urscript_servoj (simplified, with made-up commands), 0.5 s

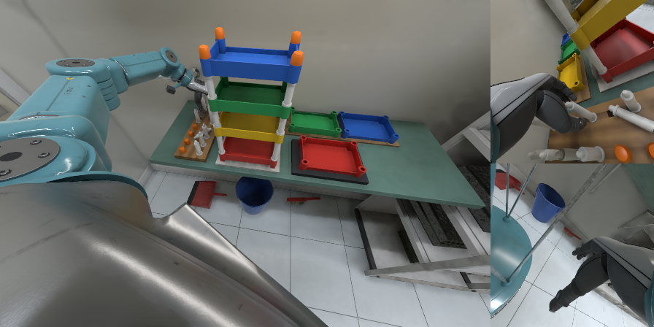R joints -6 33 -71 66 -82 -34 123, 129 -223 486, 4 -4 -100, 92 38 2, 96, tips 15 -12 123, 21 106 124, 4 106 125. L joints 83 71 -88 53 132 -60 -73, 518 544 917, 4 -3 -100, -76 64 -5, 40, tips 15 -19 124, 21 -74 125, 4 -74 125. Torso joints 297. Base. Head 38 53. Camera 130 46 1343, 47 37 -80, 62 -79 0
right: servoj([-0.1065, 0.5820, -1.2462, 1.1484, -1.4312, -0.5981, 2.1501])
right: rq_move(0)
right: set_thumb([0.015, -0.012, 0.123])
right: set_index([0.021, 0.106, 0.124])
right: set_middle([0.004, 0.106, 0.125])
left: servoj([1.4532, 1.2366, -1.5440, 0.9271, 2.3107, -1.0502, -1.2744])
left: rq_move(148)
left: set_thumb([0.015, -0.019, 0.124])
left: set_index([0.021, -0.074, 0.125])
left: set_middle([0.004, -0.074, 0.125])
set_torso([0.297])
set_base([0.000, 0.000, 0.0000])
set_head([0.6661, 0.9277])

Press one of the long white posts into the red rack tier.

left: servoj([1.3295, 1.1817, -1.5136, 0.8518, 2.3790, -0.9977, -1.3712])
left: rq_move(182)
left: set_thumb([0.015, -0.025, 0.124])
left: set_index([0.021, -0.067, 0.125])
left: set_middle([0.004, -0.066, 0.125])
